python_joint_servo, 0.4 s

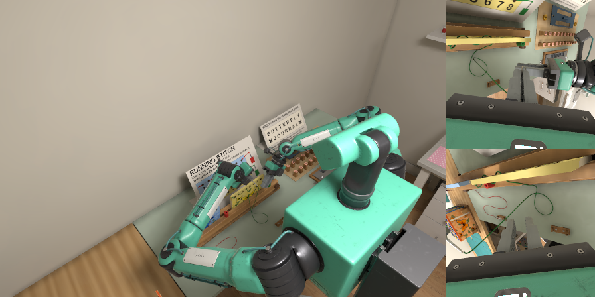R joints 74 56 -102 107 -75 41 -144, 516 -170 178, 0 62 -79, 0 -79 -62, 18. L joints 55 22 -67 105 66 -63 66, 540 -92 266, 12 -66 -75, -14 -75 64, 3. Torso joints 787. Base. Camera -138 554 1279, 60 -45 -66, -63 -77 -5
right.servo_j([1.299, 0.975, -1.775, 1.874, -1.304, 0.721, -2.505])
right.gripper.move(0.018)
left.servo_j([0.962, 0.385, -1.167, 1.831, 1.147, -1.106, 1.152])
left.gripper.move(0.003)
torso.move(0.787)
base.move(0.000, 0.000, 0.000)

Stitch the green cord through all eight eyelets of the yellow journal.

right.servo_j([1.292, 0.964, -1.777, 1.867, -1.311, 0.712, -2.501])
left.servo_j([0.889, 0.301, -1.205, 1.611, 1.204, -1.089, 1.095])
left.gripper.move(0.000)
